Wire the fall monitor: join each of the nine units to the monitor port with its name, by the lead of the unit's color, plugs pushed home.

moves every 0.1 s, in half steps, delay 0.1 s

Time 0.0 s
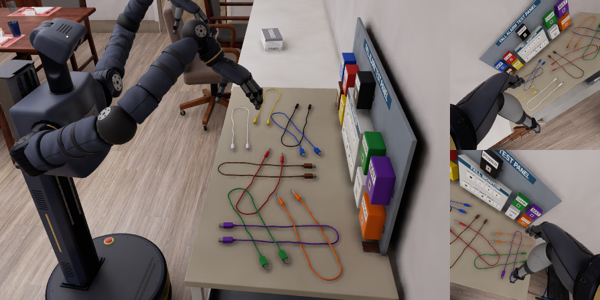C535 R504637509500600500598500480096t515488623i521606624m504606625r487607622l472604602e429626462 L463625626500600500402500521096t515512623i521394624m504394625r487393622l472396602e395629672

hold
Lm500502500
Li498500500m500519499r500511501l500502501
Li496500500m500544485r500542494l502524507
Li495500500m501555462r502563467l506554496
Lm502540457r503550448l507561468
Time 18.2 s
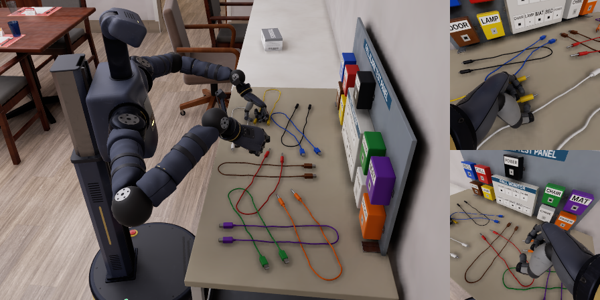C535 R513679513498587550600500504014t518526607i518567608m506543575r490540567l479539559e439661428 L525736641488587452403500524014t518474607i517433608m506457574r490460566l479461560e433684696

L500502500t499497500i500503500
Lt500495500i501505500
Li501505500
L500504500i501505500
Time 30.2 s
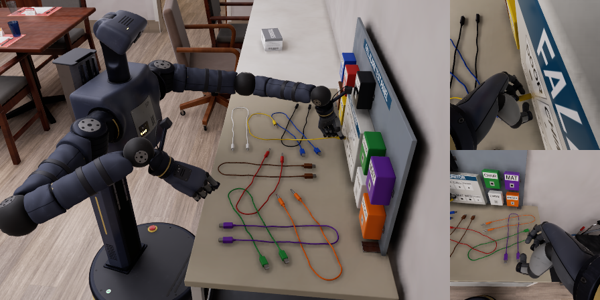C535 R478679466521587546591500458014t518526607i518567608m506543575r490540567l479539559e374661424 L604721580542579455495452412010t517471606i518435608m506457570r490459561l478460555e513677620

L443442543m500499503l500500502e485484584
L441438543e480482580
L460458527r500500502
Ll501500501
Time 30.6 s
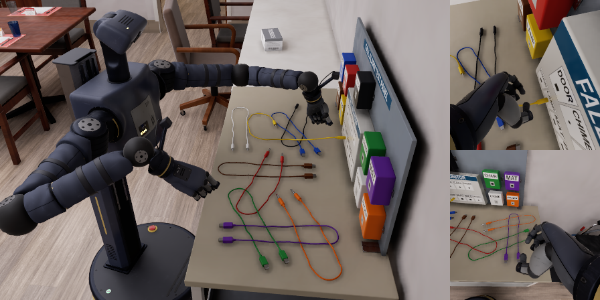C535 R478679466521587546591500458014t518526607i518567608m506543575r490540567l479539559e373661424 L592709589543578455495452412010t517471606i518435608m506456574r490459563l478460557e510675636

Lr500500502
Ll501501502
Lr500501501 B500500501
L499498502r500501501 B500500509
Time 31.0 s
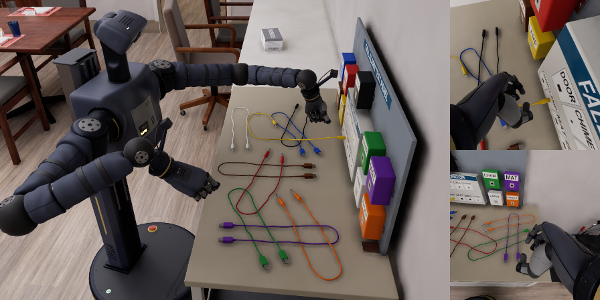C535 R478679466521587546591500458014t518526607i518567608m506543575r490540567l479539559e373661424 L592709589542579455495452412010t517471606i518435608m506456574r490459565l479460559e509675638

B500500525
R503500502 L499500504 B500500543
L500502507 B500500556
B500500564
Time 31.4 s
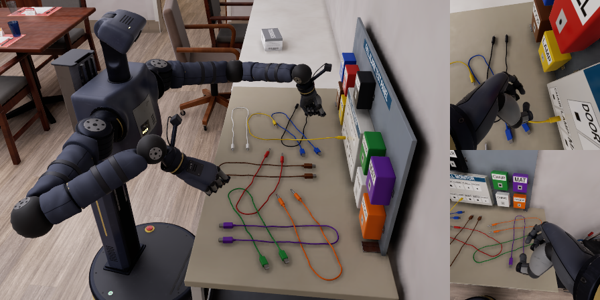C535 R486679473517586548594500467014t517526607i518567608m506543575r490540567l479539559e383661423 L589709606546579459503452412010t517471606i518435608m506456574r490460566l479461560e504675645

L500500503 B500500566
B500500563
B500500555
B500500542
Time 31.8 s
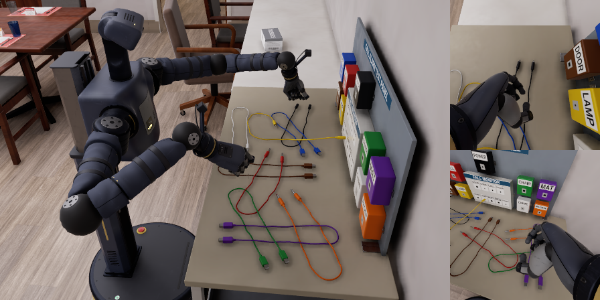C535 R502679493507587550599500485014t518526607i518567608m506543575r490540567l479539559e411661423 L577709643553579468520452415010t517471606i518435608m506456574r490460566l479461560e486675665

B500500526
L501498496
R498500496 L500498493
R498500496
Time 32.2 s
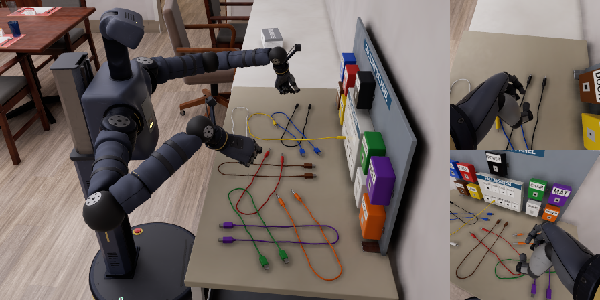C535 R506679500504587550600500492014t518526607i518567608m506543575r490540567l479539559e423661424 L571709655555579472525452416010t517471606i518435608m506456574r490460566l479461560e476675672

hold
hold
hold
hold
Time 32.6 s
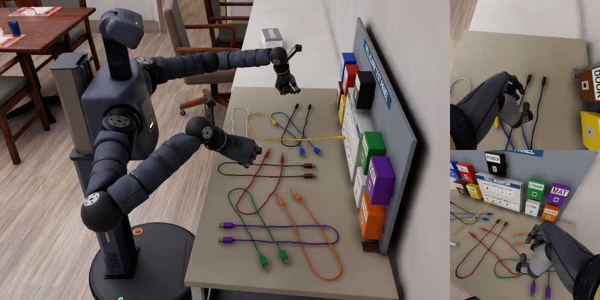C535 R506679499504587550600500492014t518526607i518567608m506543575r490540567l479539559e422661424 L571709654555579472525452416010t517471606i518435608m506456574r490460566l479461560e477675672

L492502494504516501500t500502500i499499500
L483504490510534500500t500503500i499497499
L476506489513544500500
L474506485514550498500
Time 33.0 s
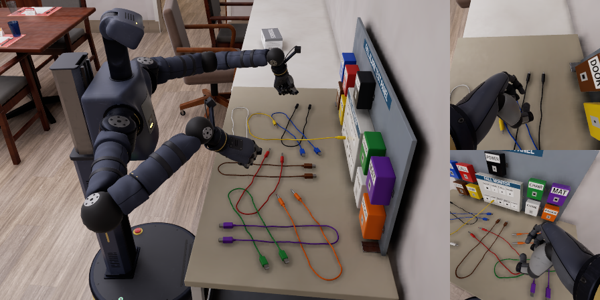C535 R506679499504587550600500492014t517526607i518567608m506543575r490540567l479539559e422661424 L569710652550580467511456411013t517473606i517433608m507456574r490460566l479461560e475675674

L472508484515552496500
L473506482515552496500
L473506482514552495500
L474508485513552492500e460494533
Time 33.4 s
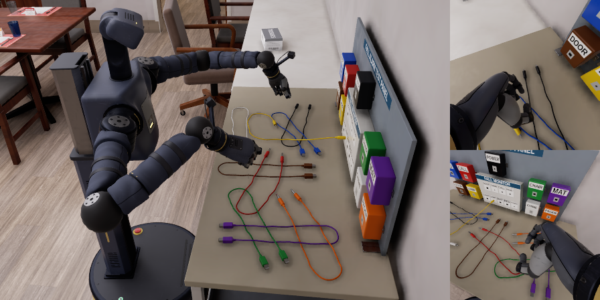C535 R506679499504587550600500492014t518526607i518567608m506543575r490540567l479539559e422661424 L562711648537583459475467409014t517473606i517432607m507456574r490460566l479461560e468676681

L474508485513552490500
L472508484510552490500
L473510482510552490500
L475510484510552487500
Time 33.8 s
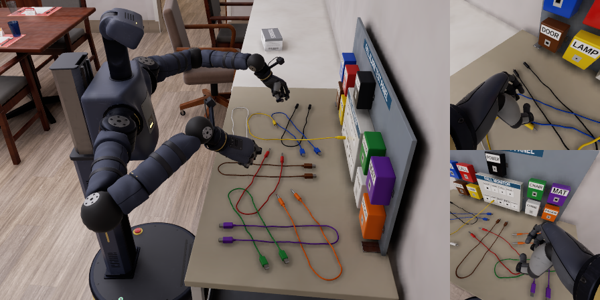C535 R506679499504587550600500492014t517526607i518567608m506543575r490540567l479539559e422661424 L556713645526585455439478424014t517473606i517432607m507456574r490460566l479461560e459676687

L475510484508552486500
L474512485507552488500
L475514486505552486500
L478518486504550485500
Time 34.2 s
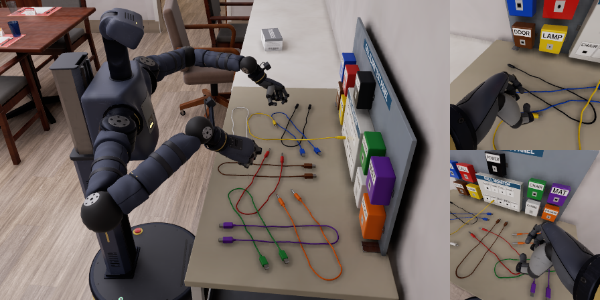C535 R506679499504587550600500492014t518526607i518567608m506543575r490540567l479539559e422661424 L550716641516586452413489452014t517473606i517432607m507456574r490460566l479461560e451676692

L481520488501548486500
L484524491501542488500
L491530496500528493500
L497534498501514496500
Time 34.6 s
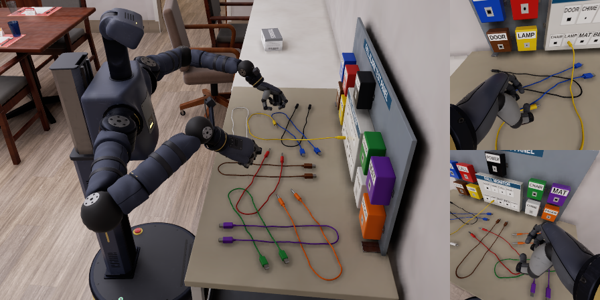C535 R506679499504587550600500492014t518526607i518567608m506543575r490540567l479539559e422661424 L546721638508586449401499483014t517473606i517432607m507456574r490460566l479461560e446676694

L498528499
L500514500500502500500
L500506500
hold
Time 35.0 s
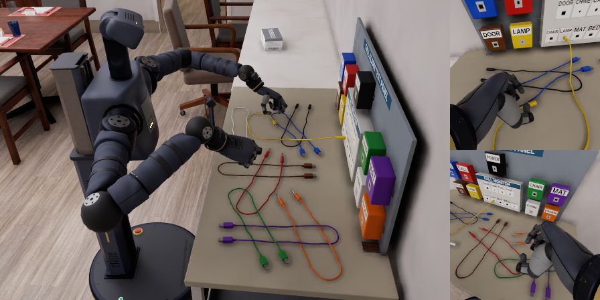C535 R506679499504587550600500492014t518526607i518567608m506543575r490540567l479539559e422661424 L546726638506586449401500487014t517473606i517432607m507456574r490460566l479461560e445678694

hold
hold
L499518492504500501500t500495500i500504500e507498498
L500536487507498500500
L498538489507498500500i500504500
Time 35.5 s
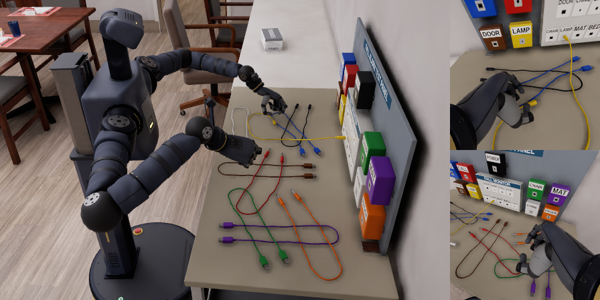C535 R506679499504587550600500492014t517526607i518567608m506543575r490540567l479539559e422661424 L546727638506586450401500487013t517472606i517433607m507456574r490460566l479461560e446678694

L499532494i500504500
L500520497503500500500t500499500
L498512499t500499500
L491504498t500501499
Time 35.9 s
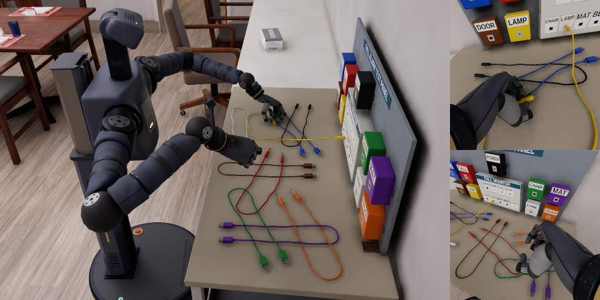C535 R506679499504587550600500492014t517526607i518567608m506543575r490540567l479539559e422661424 L546734636506588453401500487006t517468606i518438608m507456574r490460566l479461560e447680693

L484500498t501496498i501505498m500500498r500500498l500500498
L481502498t500500499i500501500m499500500r499500500l500501500
L483506500t501495498i501505498m500500499r500500499l500500499
L488506499t500501501i500498501m500500502r500500501l500500501
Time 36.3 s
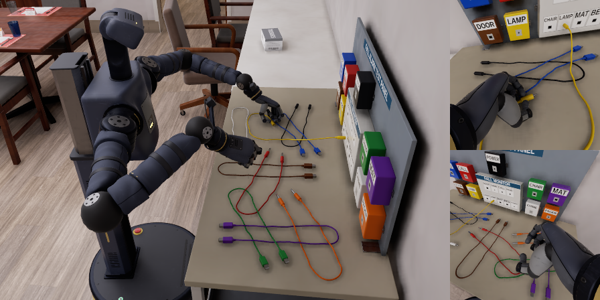C535 R506679499504587550600500492014t517526607i518567608m506543575r490540567l479539559e422661424 L543735636507588453401500487003t518466605i518441607m506456573r490460565l479461559e446679693

L496506499m500500501r500500501
hold
Li499499501
Lt500497501i500503501
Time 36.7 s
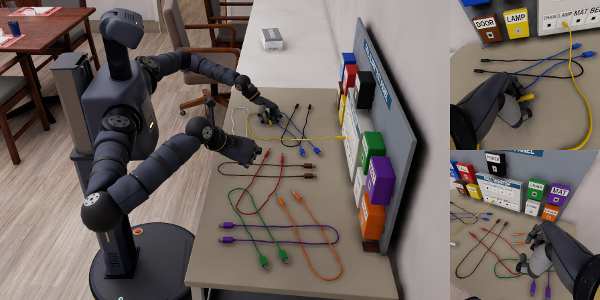C535 R506679499504587550600500492014t518526607i518567608m506543575r490540567l479539559e422661424 L541736636507588453401500487004t518467606i519440607m506456574r490460566l478461559e445679694

Lt500496500i500504500
Lt500496500i501505500
Lt500498498i500503498
Lt500493496i501507495m500500497r500499498l501500498
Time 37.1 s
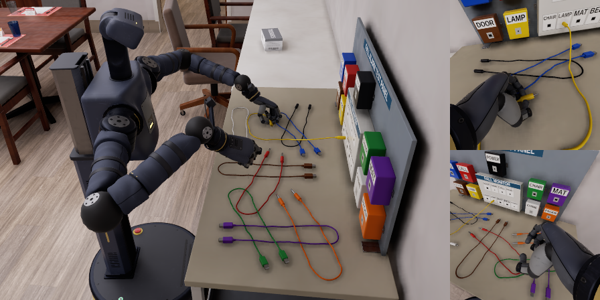C535 R506679499504587550600500492014t518526607i518567608m506543575r490540567l479539559e422661424 L542736636507588453401500487001t518465607i518441609m506456574r490460566l478461560e445679694

Lt501488494i502512493r500500497
Lt501488494m500500497r500500497l501500497
L500498500m500500497r500500497
L500496500m500500497r500500497l501500497
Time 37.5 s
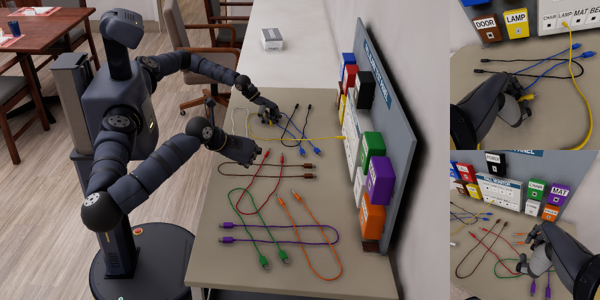C535 R506679499504587550600500492014t517526607i518567608m506543575r490540567l479539559e422661424 L542736636507588453401500487000t517464606i518442607m506456571r490460563l479461557e445679694

L500496500m500500497r500500497
Lm500500497r500500497l500500498
Lm500500497r500499497l500500498
hold
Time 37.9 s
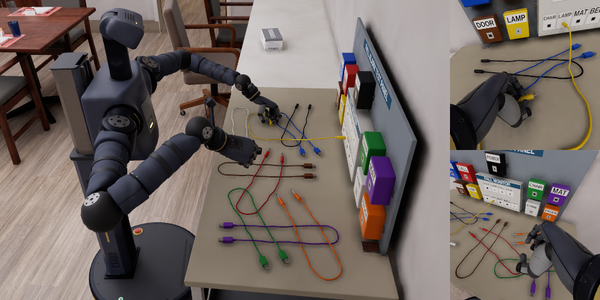C535 R506679499504587550600500492014t517526607i518567608m506543575r490540567l479539559e422661424 L542735636506588453401500487000t517464606i518442607m506456567r490460560l479461554e445679694

L500498500m500500497r500499498l500499498
L500490500
L500480500
L500468500m500499499r499499499l500499499
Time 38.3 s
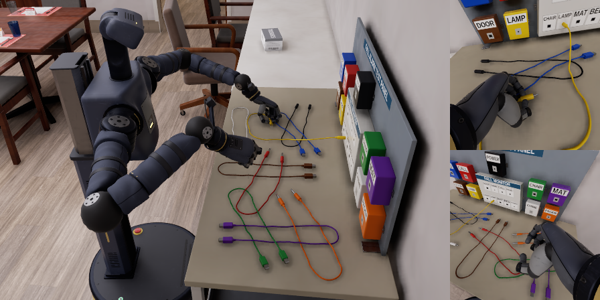C535 R506679499504587550600500492014t517526607i518567608m506543575r490540567l479539559e422661424 L542735636507588453401500487000t517464606i518442607m506456564r490459557l479460552e445679694

L500460500
L500450500
L500444500r500498499l500499500
L500442500
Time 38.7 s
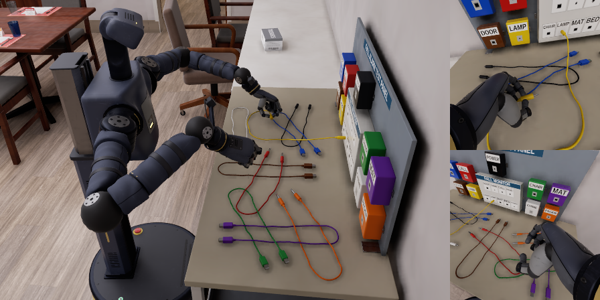C535 R506679499504587550600500492014t517526607i518567608m506543575r490540567l479539559e422661424 L542726636507588453401500486000t517464606i518442607m506455563r490458556l478459551e444677695

L500446500
L500468500
hold
hold
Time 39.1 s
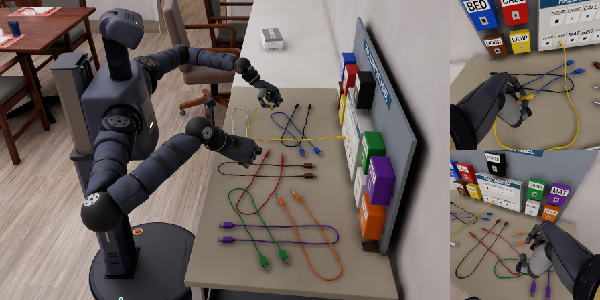C535 R506679499504587550600500492014t518526607i518567608m506543575r490540567l479539559e422661424 L542716636507588453401500486000t517464606i518442607m506455563r490457556l478458551e444674695

hold
B500500496
B500500484
B500500467
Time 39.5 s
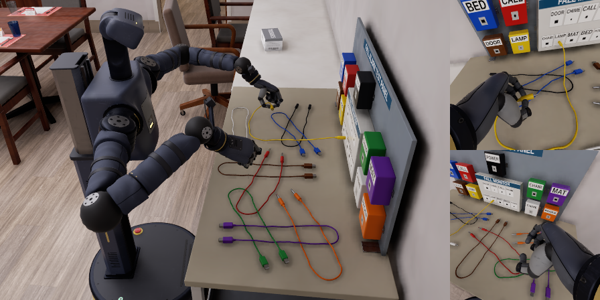C535 R506679499504587550600500491014t518526607i518567608m506543575r490540567l479539559e422661424 L542716635506588453401500487000t517464606i518442607m506455563r490457556l478458551e444674695

R498500496 L501500496 B500500451
B500500440
B500500434
R498500499 B500500433
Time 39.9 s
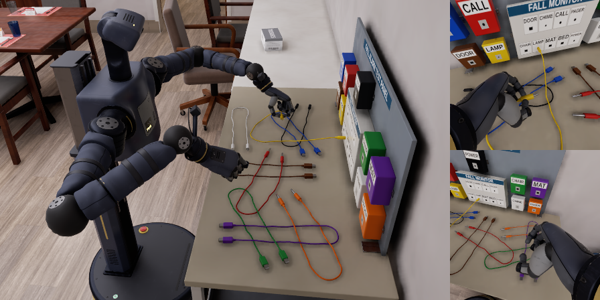C535 R494679482512587549597500476014t518526607i518567608m506543575r490540567l479539559e403661422 L552716611499588453400500503000t517464606i518442607m506455563r490457556l478458551e462674688

L500498500 B500500438
B500500447
B500500461
R500500503 L500500503 B500500477
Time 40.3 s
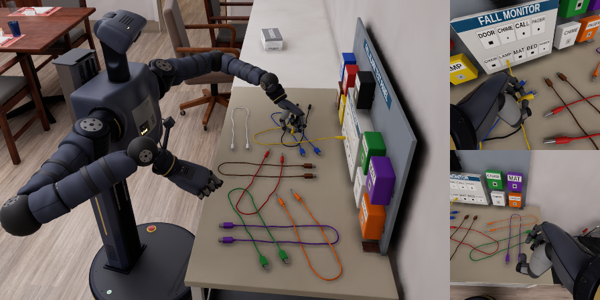C535 R478679466520586546591500459014t517526607i518567608m506543575r490540567l479539559e376661423 L558716583491588454402500520000t517464606i518442607m506455563r490457556l478458551e484674673

R502500504 L499500504
L500502507
R503498502
L500500500
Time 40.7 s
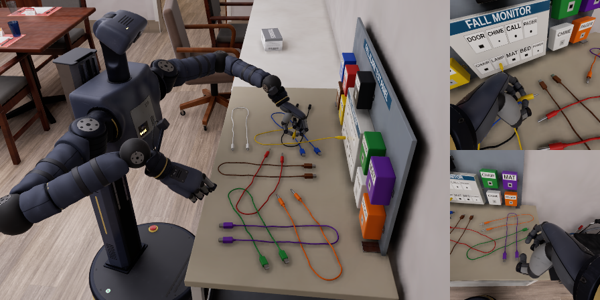C535 R476679465521587545590500457014t517526607i518567608m506543575r490540567l479539559e371661424 L558716580489588454403500523000t517464606i518442607m506455563r490457556l478458551e488674670

hold
R498500499
hold
hold
